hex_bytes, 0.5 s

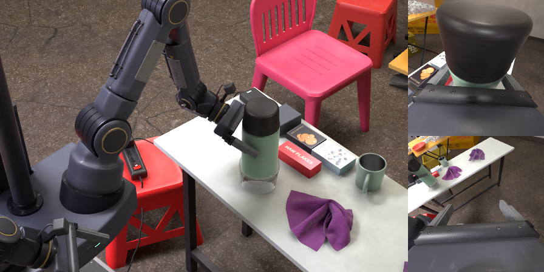R -200 1041 832, 77 60 23, 20 13 -97, 110. L 143 1198 1376, 84 41 -36, -40 0 -92, 110. Camera 1979, -1 65 76, 100 1 0

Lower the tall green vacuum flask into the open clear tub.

8008008008008008000007F57FF6238007147FF010
